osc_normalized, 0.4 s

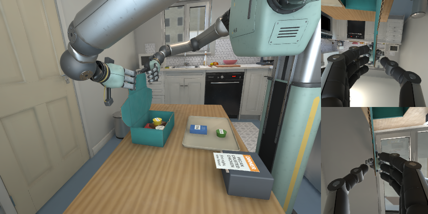R 542 -95 265, 22 91 -35, -97 24 0, 23, tips 0 -21 145, 23 18 147, 0 19 147, -23 19 147. L 589 101 268, -22 -91 -34, 97 -23 0, 21, tips 0 21 145, 23 -18 147, 0 -18 147, -23 -18 147. Base. Camera 425 684 359, 6 -95 -32, -100 -5 -4

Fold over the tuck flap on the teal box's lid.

[0.019, 0.089, -0.036, 0.000, 0.000, 0.000, 0.87, 0.000, 0.033, 0.000, 0.000, -0.034, 0.000, 0.000, -0.034, 0.000, 0.000, -0.037, 0.000, -0.019, -0.100, -0.036, 0.000, 0.000, 0.000, 0.88, 0.000, -0.033, 0.000, 0.000, 0.034, 0.000, 0.000, 0.034, 0.000, 0.000, 0.034, 0.000, 0.000, 0.000, 0.000]
